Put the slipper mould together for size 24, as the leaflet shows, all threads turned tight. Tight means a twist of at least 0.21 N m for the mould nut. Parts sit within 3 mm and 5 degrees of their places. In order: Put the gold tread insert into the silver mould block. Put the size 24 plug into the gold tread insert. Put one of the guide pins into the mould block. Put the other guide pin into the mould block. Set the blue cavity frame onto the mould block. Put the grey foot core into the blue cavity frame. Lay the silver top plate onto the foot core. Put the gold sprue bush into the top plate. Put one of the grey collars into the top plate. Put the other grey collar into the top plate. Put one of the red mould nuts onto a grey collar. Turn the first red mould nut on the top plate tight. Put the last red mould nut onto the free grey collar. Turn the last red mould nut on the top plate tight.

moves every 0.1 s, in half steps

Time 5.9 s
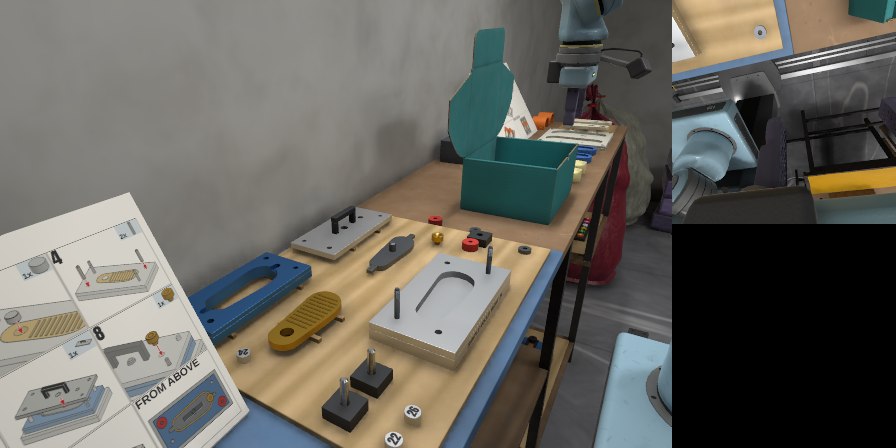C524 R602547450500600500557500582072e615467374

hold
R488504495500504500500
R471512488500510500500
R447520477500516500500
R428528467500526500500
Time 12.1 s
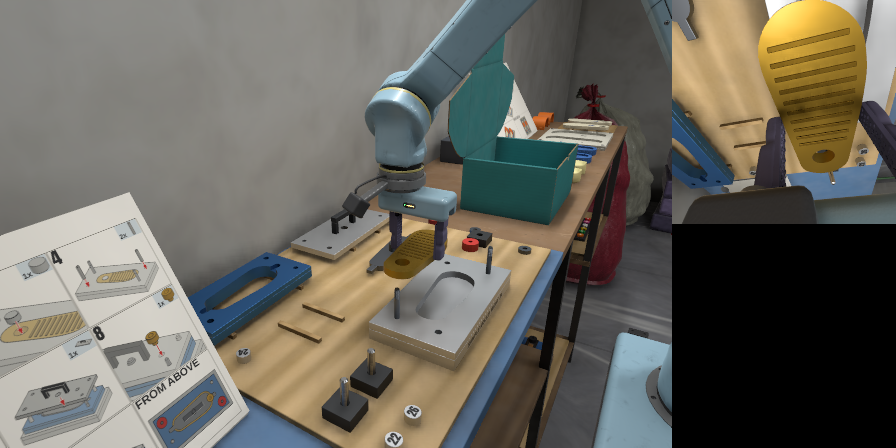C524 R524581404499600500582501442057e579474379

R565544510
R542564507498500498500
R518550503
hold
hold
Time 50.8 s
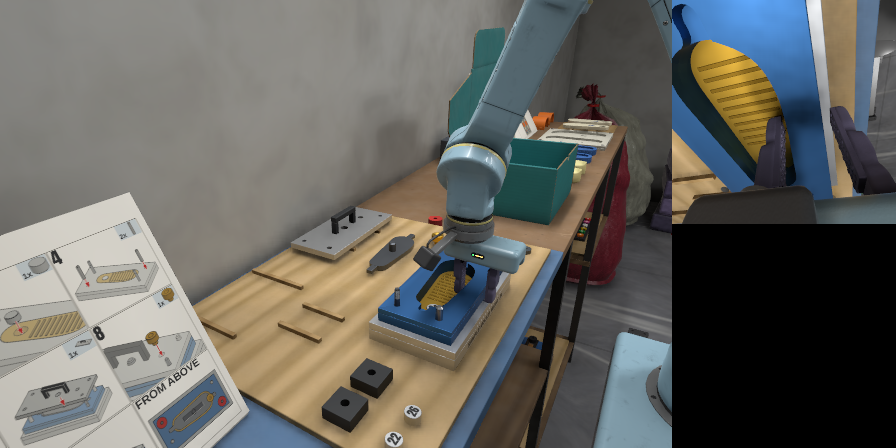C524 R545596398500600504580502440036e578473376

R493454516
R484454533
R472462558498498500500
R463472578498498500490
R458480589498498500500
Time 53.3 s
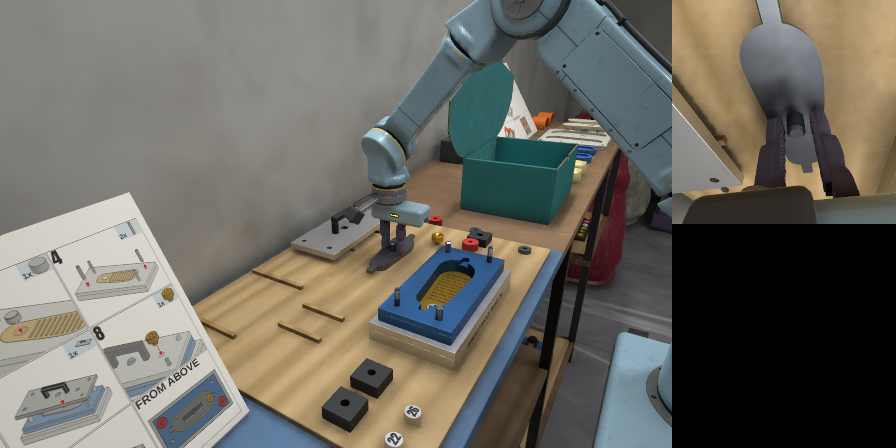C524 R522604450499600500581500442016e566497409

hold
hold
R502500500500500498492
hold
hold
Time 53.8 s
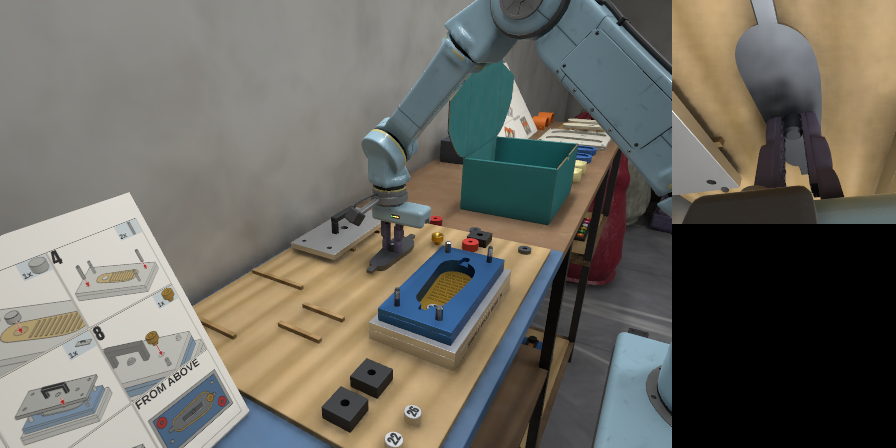C524 R523604450500600500582500442014e566497408

hold
R500498500
R500490500
R502478498
R503456490
R508440476
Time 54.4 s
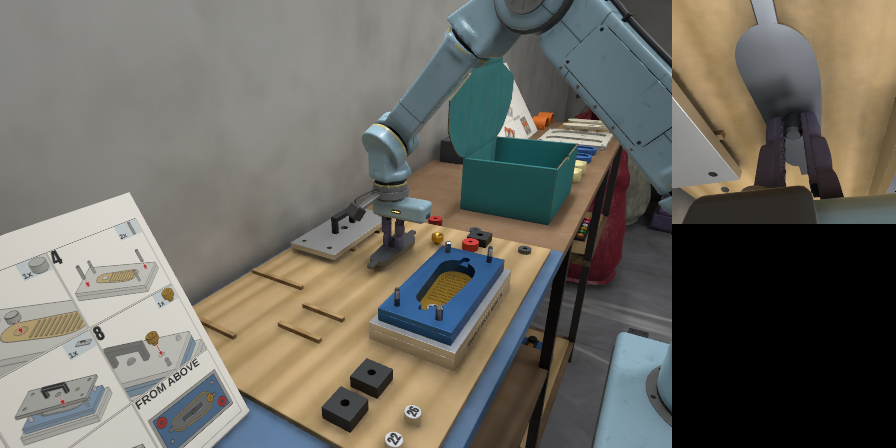C524 R523602450500600500582500442014e567494406

R515430453
R523434429
R528442414e540442436
R530452410
R532460408500500500500
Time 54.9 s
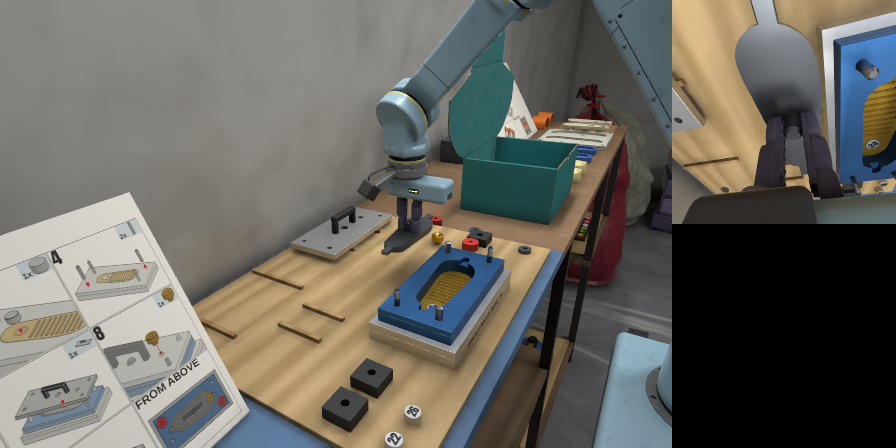C524 R528586433500600500581500442014e576480390

R532468404
R532478402
R532486404
R525508421
R520528445
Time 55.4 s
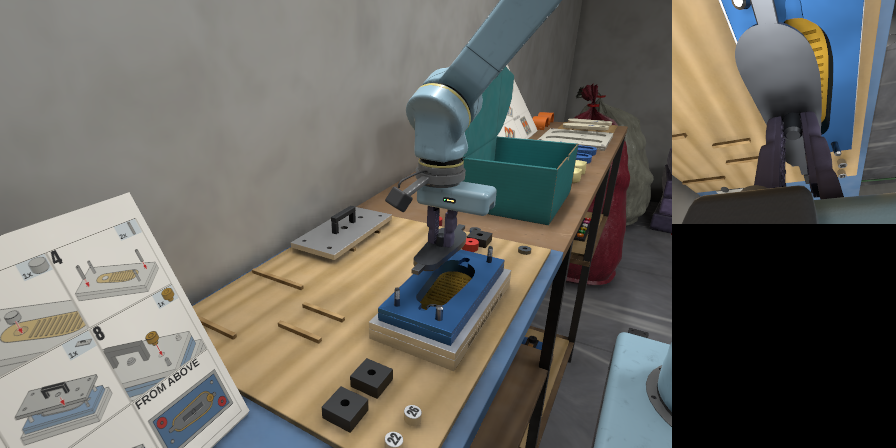C524 R537581406499600500582501442014e584471374

R510538475
R503534492
R500520498
R500504500
hold
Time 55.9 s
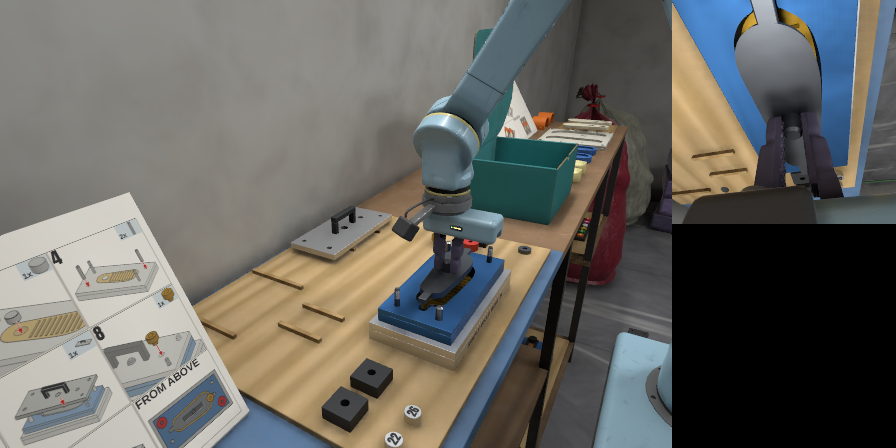C524 R538589402500600500582500442014e580472376

hold
hold
R500500500
R500502500
R500504500
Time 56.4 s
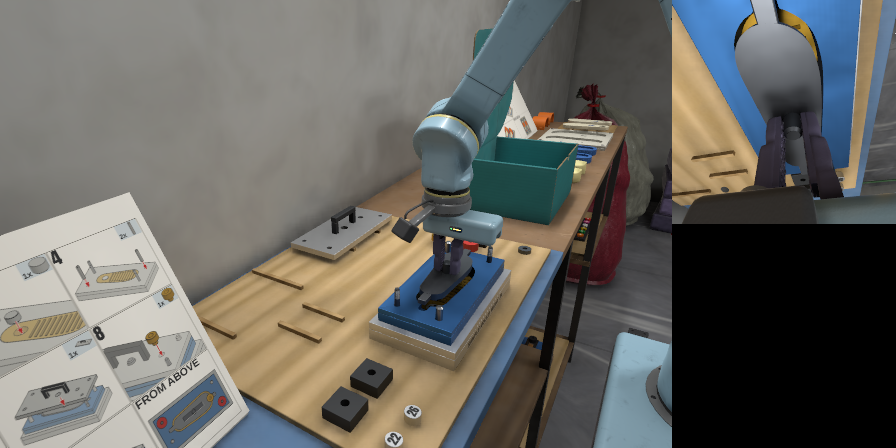C524 R538590402500600500581500442014e580473376

R500504500
R500504500
R500504500
R500502500
R500502500
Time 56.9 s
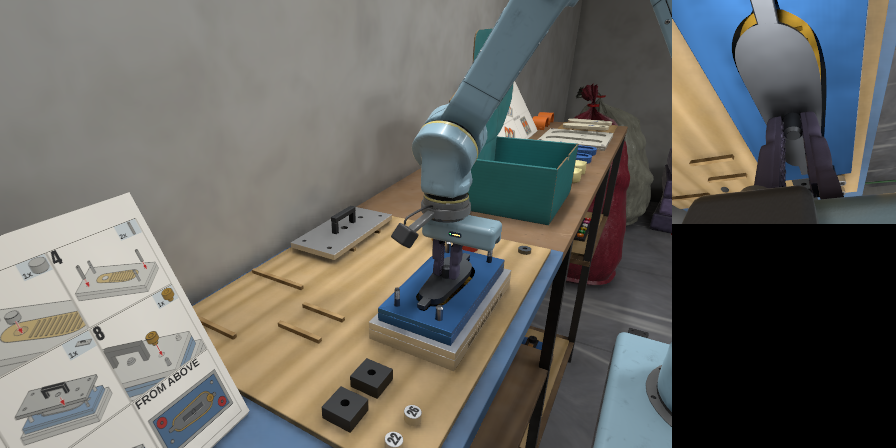C524 R538592402500600500582500442014e578473378

hold
R500498498
R502496498
hold
R502496502
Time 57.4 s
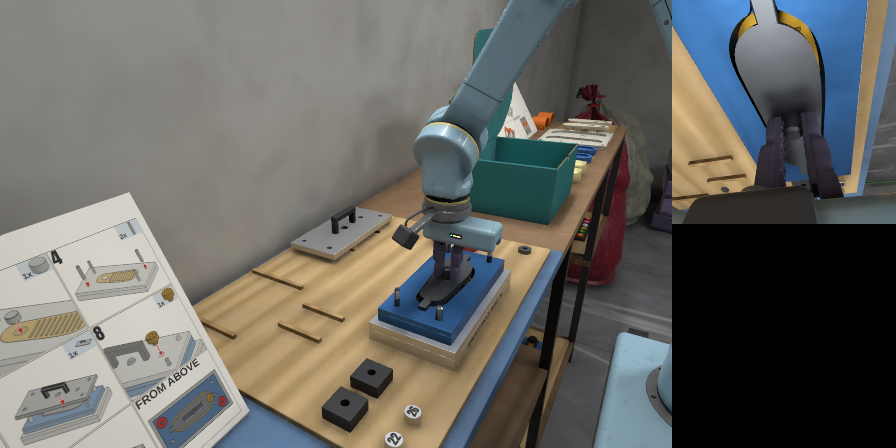C524 R538592402500600500582500442014e578474378

R500498502
hold
R498498500
R498500500
R500504500
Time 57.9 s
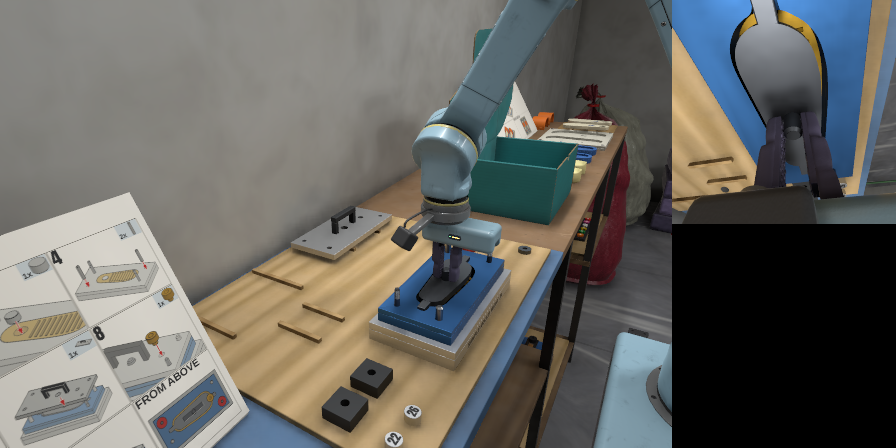C524 R538593402500600500582500442014e578474378

R500504500
R502504498
hold
hold
hold
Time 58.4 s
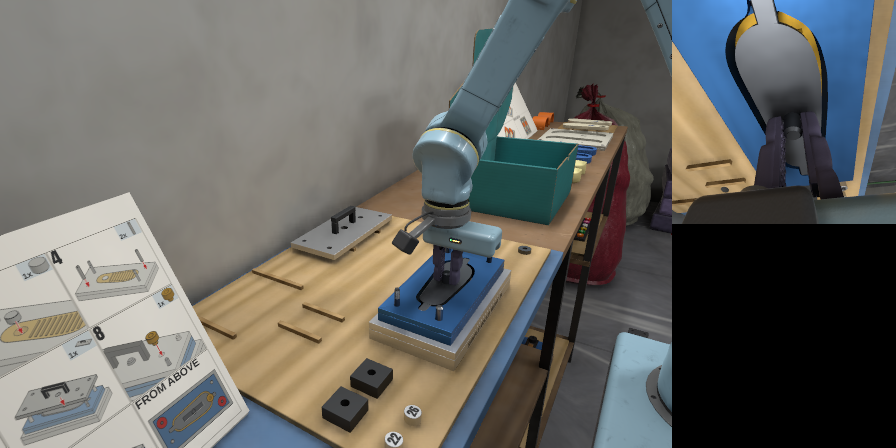C524 R538594402500600500581500442014e577474379

R500502500500498500511
hold
hold
hold
hold
R498498502
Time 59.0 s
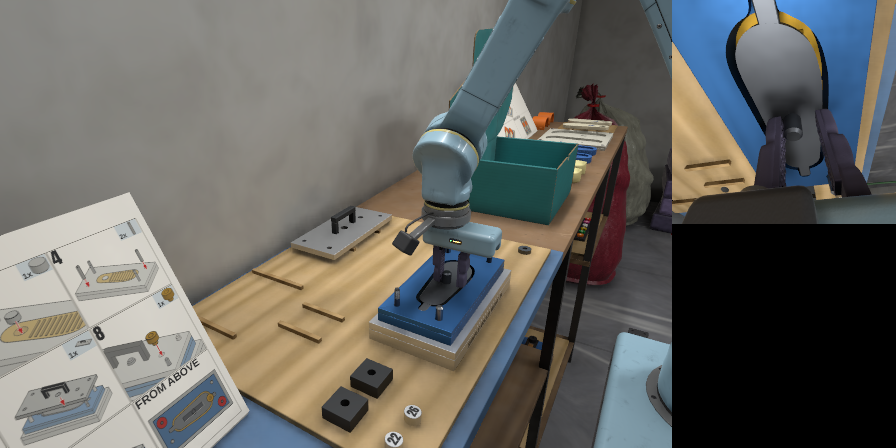C524 R538594402500600500582500443025e577474379

R496492504
R496482502
R498472502
R493464514
R484462529
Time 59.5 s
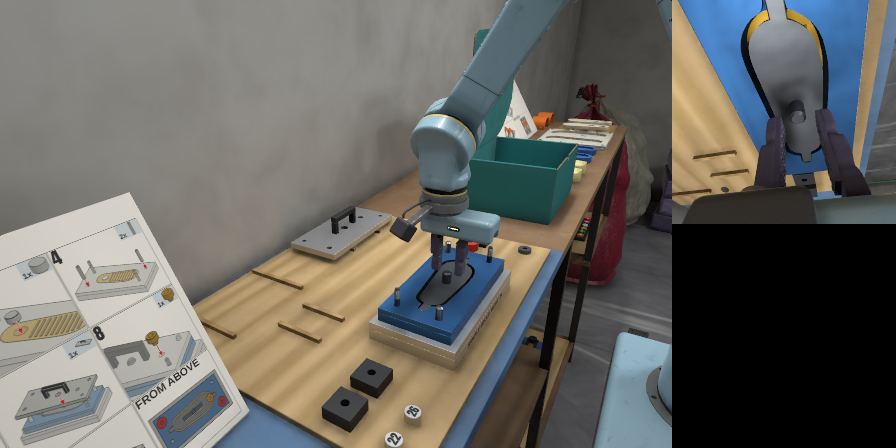C524 R537590403500600500582500443025e580473377

R470476554
R457492575e481524549
R452502587
R452502589
R452502589
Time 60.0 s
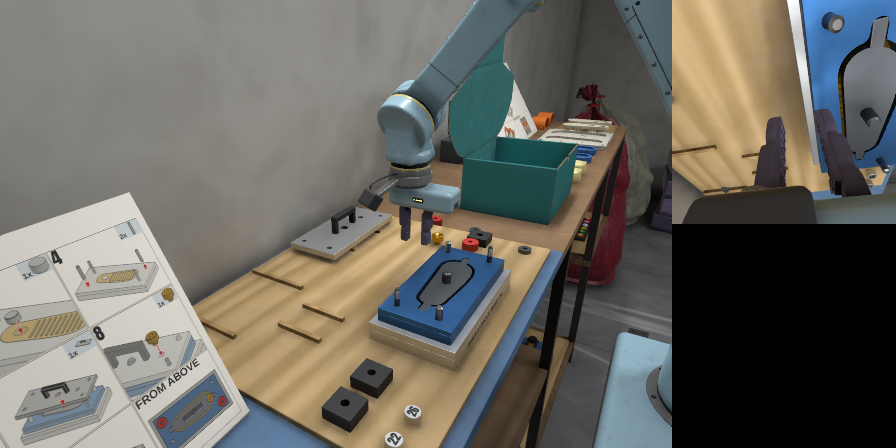C524 R528585421500600500582500443025e575479388

R452502589
R452500587
R450500589
R452502589
R454502589
